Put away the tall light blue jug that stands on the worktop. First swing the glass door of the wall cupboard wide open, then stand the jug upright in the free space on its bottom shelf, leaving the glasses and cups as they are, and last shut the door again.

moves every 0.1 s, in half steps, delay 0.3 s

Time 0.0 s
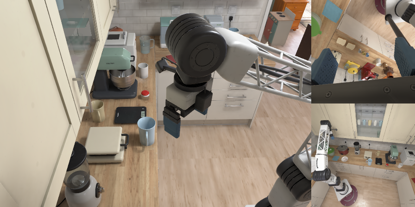C540 R520604356500600500569500572094e653630391

hold
R495510505504498503500
R490526512509496508497
R481542523512494514500
R476548532515492519497
R467546545518488522500
R459538557520486522496
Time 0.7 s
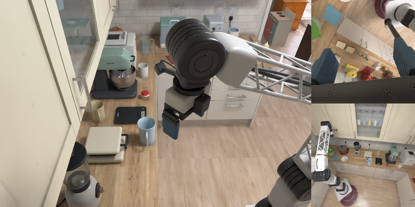C540 R519608358496600504568500574091e654630391

R453530564520484524500
R449526568518482526496
R446526571518482526500
R447526574517482528497
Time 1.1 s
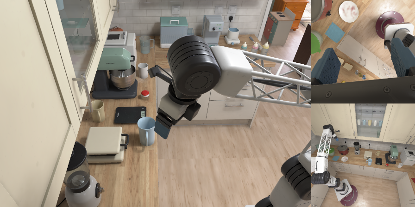C540 R511617368480597515561500579084e661630392

R447524574517480530500
R446524571515480529496
R446522571515482529500
R446520571515482529496
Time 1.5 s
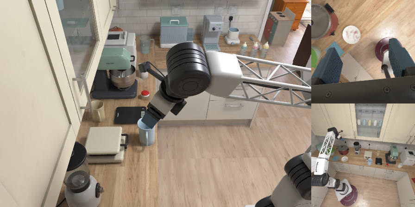C540 R500623383460589523550500587077e665631392

R446522569513482529500
R449522566511482529500
R456518559509484526500
R462514552508486524496
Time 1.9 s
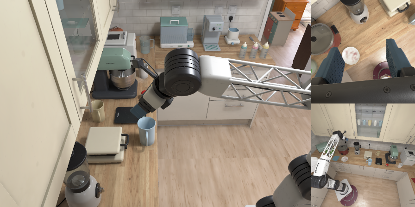C540 R489628397440577524537500593069e669631390

R465514544506490522500
R471512537505492517500
R481508525504494511500
R492502511501496506500
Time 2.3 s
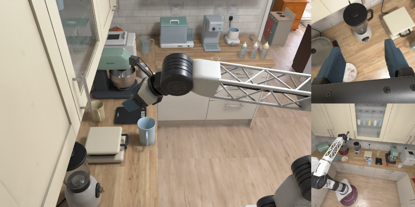C540 R480631409425563521527500596065e670631388

hold
hold
R496500501500500500494
R477500506
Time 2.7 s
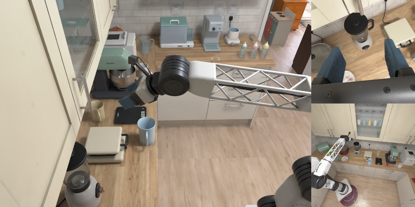C540 R476633413420557519523500597065e669631386

R451500511500500500484
R424502516
R407502519500500500477
R402504522
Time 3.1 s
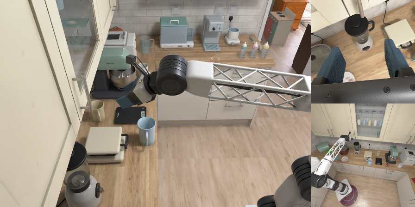C540 R473633414420557519523500597065e667631387

R408500521500500500496
R419500517
R432502516
R449500513
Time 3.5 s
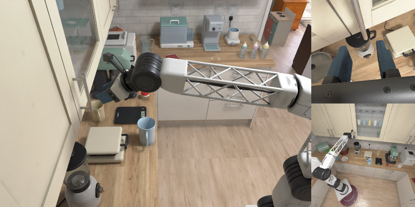C540 R454633418421558519523500597038e649629389

R464500507
R481500503
R494500501
hold
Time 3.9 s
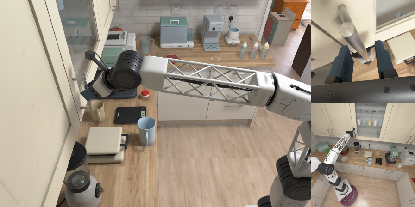C540 R441633421421558519523500597038e634630391

R500500500500500500470
hold
R500500500
hold
hold
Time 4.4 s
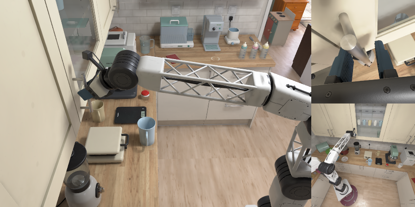C540 R439633422421558519523500597038e632630391

hold
hold
R500500500500500500496
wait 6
R514500501500498500500
R532500502500496500500
R554500506500492500500
R571500509500488500500
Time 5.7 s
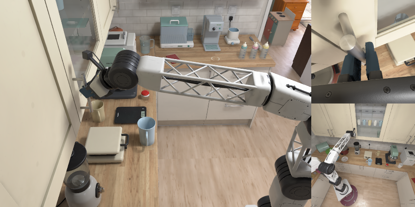C540 R439633422421558519523500597012e632630391

R591500515500484500500
R602500521500482500500
R609500529500482500500
R610500533500480500500
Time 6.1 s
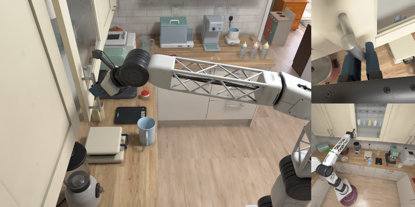C540 R449633423419558514517500599012e642630390

R609500539500480500500
R606500542500480498500
R605502548500480498500
R602502552500480498500
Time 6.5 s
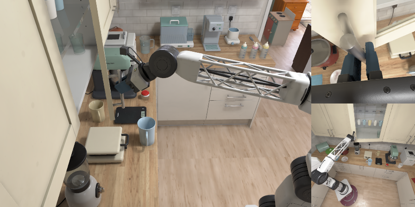C540 R471633428418557501502500600012e661630385

R599502555500480500500
R596502561500480500500
R592502564500482498500
R587502565500482498500
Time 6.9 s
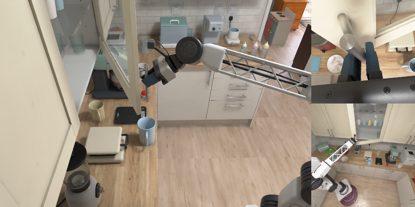C540 R494633437419557488486500599012e673632376

R583502569500482498500
R580502572500484498500
R579502578500484498500
R576502582502484498500
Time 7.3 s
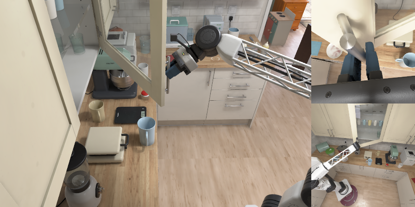C540 R514633450421557476471500596012e674633367

R573502587500484498500
R570502591500486498500
R566502594500488500500
R561502595500488500500
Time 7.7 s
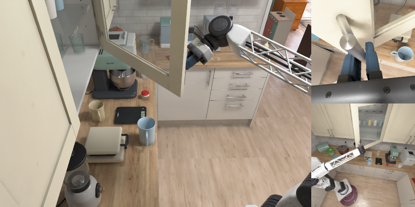C540 R531633466425557466458500591012e667632365

R557502598502490498500
R552502601500490498500
R547502605500492500500
R545502608500494500500
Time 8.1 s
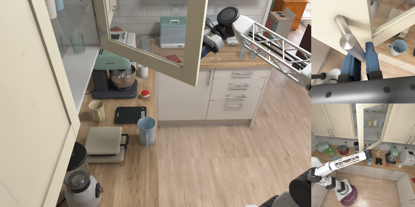C540 R546633485429557457448500586012e656631372

R538502611500496498500
R534502612500496498500
R527502613
R523502614
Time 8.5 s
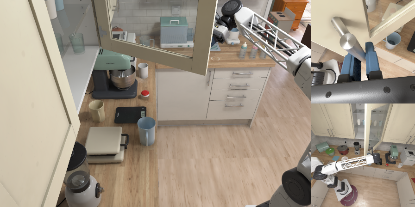C540 R557633507433557453442500582012e647630387

R517502617
R513502616
R505502611500506500500
R501502600
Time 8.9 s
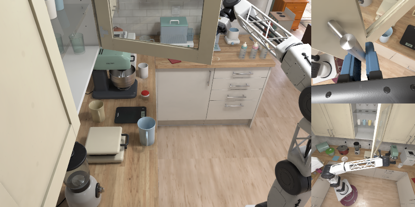C540 R564633530434557451440500580012e641631407

R498502587500506500500
R496502573500506498500
R495502556500506498500
R494502544500504498522
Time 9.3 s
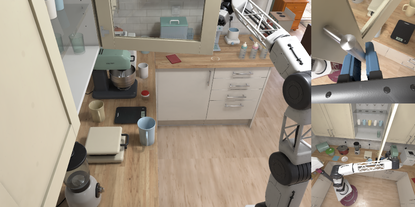C540 R567633553433557452441500581012e637634428

R495502526
R496502509500502500500
hold
hold
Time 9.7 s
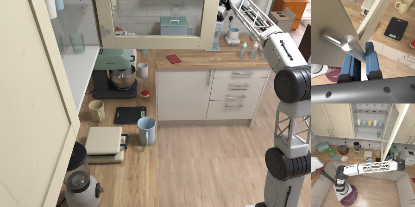C540 R566633565432557454444500583012e635638439

hold
hold
hold
R521500516
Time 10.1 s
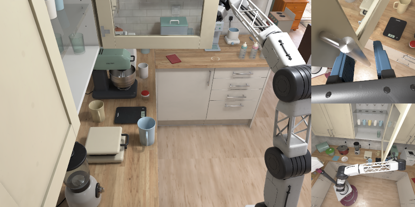C540 R566633566432557454444500583034e635638440

R543500531
R551502534500502498500
R544502525503506496500
R540506516503514494500
R538508503503520493500
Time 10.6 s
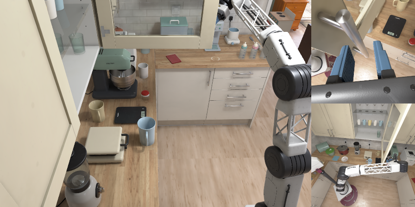C540 R572633571432557455445500583034e635639443

R539512485506524491500
R542518469506524489500
R543526445507524487500
R541534424505526485500
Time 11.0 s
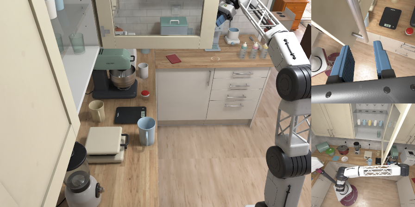C540 R580634573430561463454500589034e638638441

R534536409505524485500
R521540408505522485500
R506542416503520484500
R491540421503520484500
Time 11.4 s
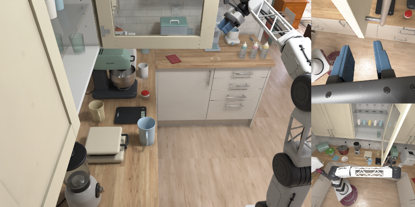C540 R589640560431569479471500596034e642633421

R468544431503522484500
R448544439503524482500
R430550452501526484500
R418550458501528486500
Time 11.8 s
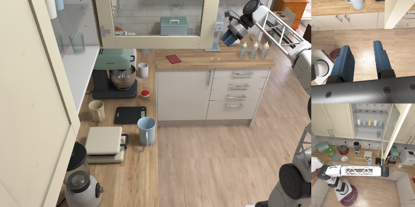C540 R589649542436576491486500599034e645630396

R413552463498530487500
R413552467498532489500
R415556468499534494500
R419562464501536496500
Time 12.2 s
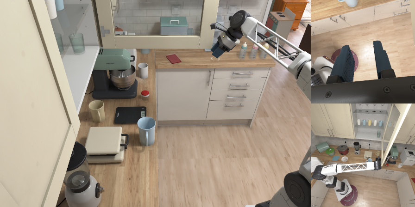C540 R573660532444583503506500600034e648630383

R426564462500538500500
R430564460502538502500
R433566457502538502500
R436568453501536504506
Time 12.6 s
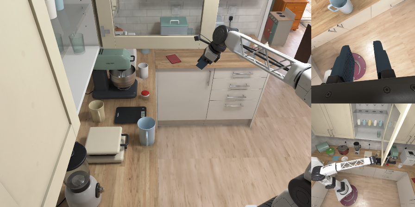C540 R556672525451586516531500595034e652631378

R438572452501536504500
R441572448503534505511
R441574446504532503500
R443574446502530502505
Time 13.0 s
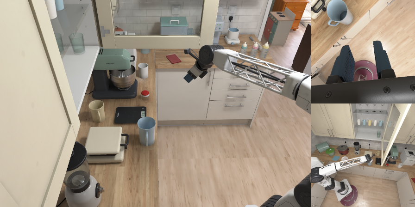C540 R542687516455584530556500583034e656631375

R443574446501530504500
R443576446503528505504
R445578449504524503500
R447580449504524503504
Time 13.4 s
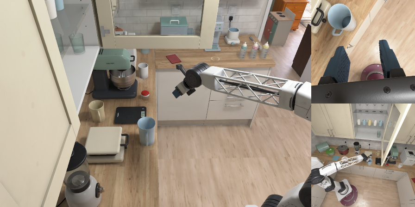C540 R529702505462583541573500568050e659632377

R446580451504524503500
R446580451504522503505
R446582451504522503500
R448584452506524503500
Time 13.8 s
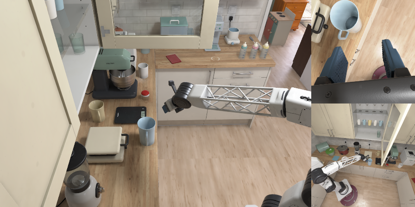C540 R518719494469581550585500553058e656632382

R448582453507524503500e437502533
R450582454509526504500
R450582452509526504500
R452578452511526504503
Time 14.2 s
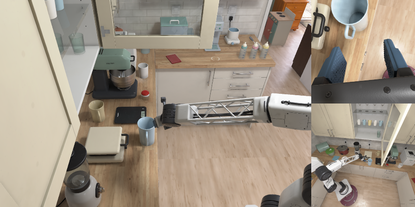C540 R506736484477578558593499538063e647633389

R457574457513526505500
R463568460512524502500
R467558467510520502500
R475546473510516502500
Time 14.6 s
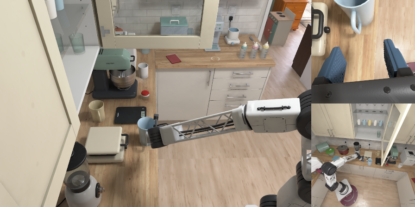C540 R496753474487573568598500520063e631635395

R487526485506510501500
R495508495
hold
hold
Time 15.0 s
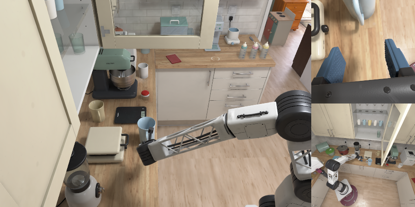C540 R490764467496567574600500506066e616639397

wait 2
R499510516508500500494
R496522532516502501486
R493534548524502501500
R493538558530502502477
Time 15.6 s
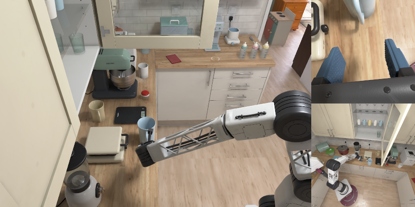C540 R490764467496566575600500505066e615640398

R493538568528502501500
R493532572524500501496
R494524566518500501500
R497516558510500502497
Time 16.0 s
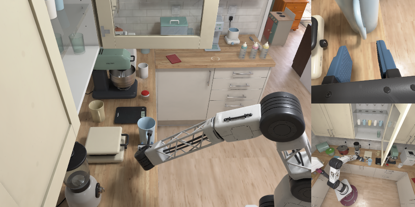C540 R488772478497552585600500503043e606644401

R497508546504500501500
R500506535
R501502518
hold
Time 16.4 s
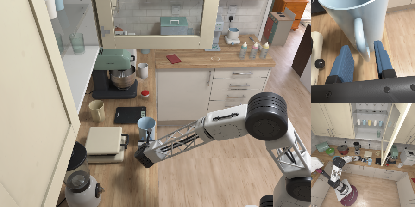C540 R487776492497543590600500503036e597648407

hold
R500500500502500500464
hold
R500500500500500500500
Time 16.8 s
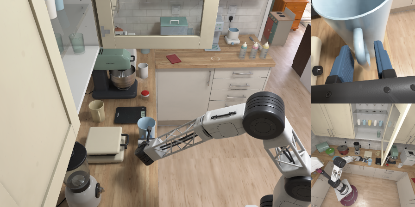C540 R487777495497543590600500503036e596649408

hold
hold
hold
hold
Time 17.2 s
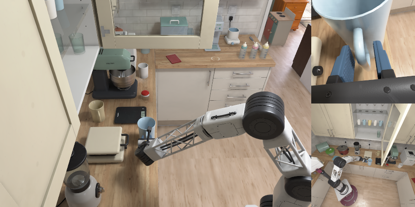C540 R487777495497542591600500503026e596649408

hold
R500498500
R500488500
R502474500
R504456501
R506442499
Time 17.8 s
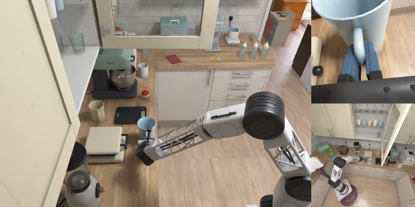C540 R487777495497543590600500503012e596649408

R506428499
R506420499504500501500
R508422501
R508436501e533478488
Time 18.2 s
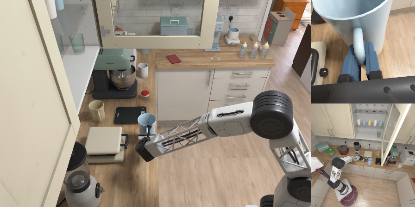C540 R488767495497543590600500503012e601646407

R504458501
hold
hold
hold
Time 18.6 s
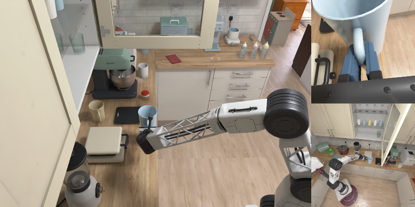C540 R490752495497542590600500503012e610642403

R498470500502492500500
R496438497502484498500
R495410495502476500500
R491400492502470500500
R490388490502466500500
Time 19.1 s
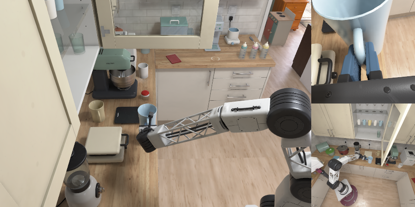C540 R490748495493542590600500507012e612641402

R490386490502466500500
R490384490502464500500
R490384488502464500500
R490384486502464500500
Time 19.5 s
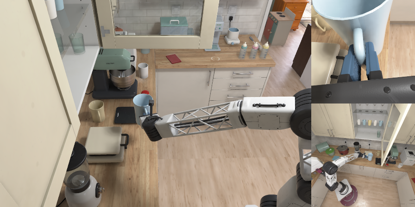C540 R488727493474542587596500529012e628637397

R489384484502466500500
R486386479502468500500
R484386477502470500500
R484386475502472502500
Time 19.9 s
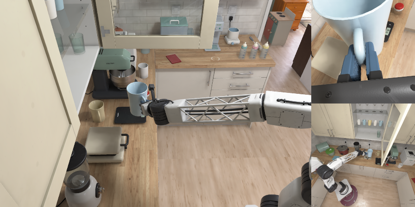C540 R485703491452543577585500553012e643634391

R483388470502474502500
R480388466502474500500
R478390463502476500500
R479392461502476502500
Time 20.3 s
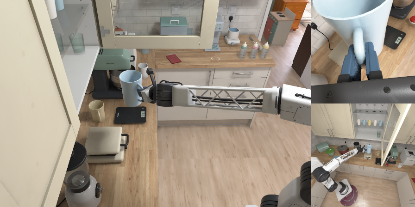C540 R482680485437543565572500570012e652631386

R480392457502476502500
R482394454502474502500
R483396452502470502500
R489400451502468502500
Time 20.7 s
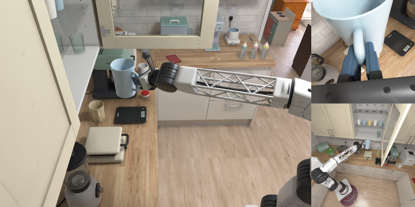C540 R478657477426543552558499582012e656630385

R493410452500466500500
R493426460500464502500
R489446471500466502500
R481468482502470502500
